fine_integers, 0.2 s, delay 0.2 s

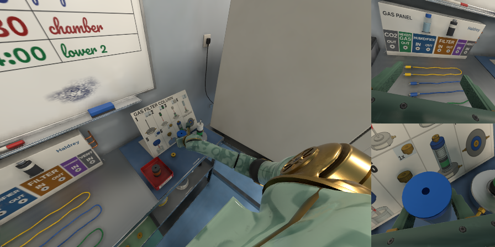R 564 -355 83, 77 -18 -61, -22 -97 0, 57. L 359 409 211, 94 -12 -31, -12 -99 0, 110. Base. Head -37 40. Camera 116 -51 658, 61 -46 -64, -60 -80 0
56383,-35497,8268,27137,-3094,13388,5736,35932,40927,21140,24859,-1525,17951,11000,0,0,0,-6460,6971

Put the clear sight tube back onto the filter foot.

56401,-35662,11365,27061,-3312,13328,5209,35929,40916,21147,24857,-1526,17955,11000,7,1,-1,-6458,6971
